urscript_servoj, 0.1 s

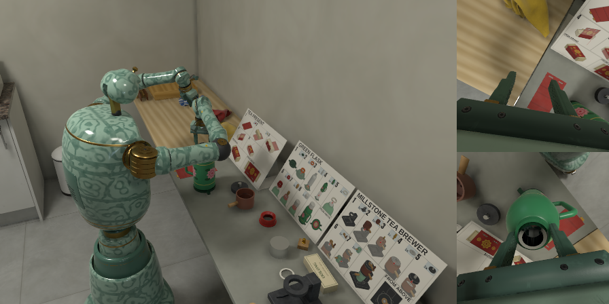R joints 91 13 -73 92 -147 134 164, 477 -17 1007, 1 0 -100, -69 73 0, 57. L joints 107 45 -84 89 -134 105 14, 612 272 1073, 37 2 -93, 6 -100 0, 58. Torso joints 295. Base. Camera -369 -1338 1908, 52 68 -51, 80 -60 1
servoj([1.5914, 0.2199, -1.2661, 1.6040, -2.5699, 2.3353, 2.8652]) # right
rq_move(123) # right
servoj([1.8604, 0.7928, -1.4717, 1.5522, -2.3303, 1.8246, 0.2381]) # left
rq_move(121) # left
set_torso([0.295])
set_base([0.000, 0.000, 0.0000])

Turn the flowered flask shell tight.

servoj([1.5888, 0.2192, -1.2671, 1.6009, -2.5707, 2.3323, 2.8644]) # right
rq_move(62) # right
set_base([0.000, 0.000, -0.0001])
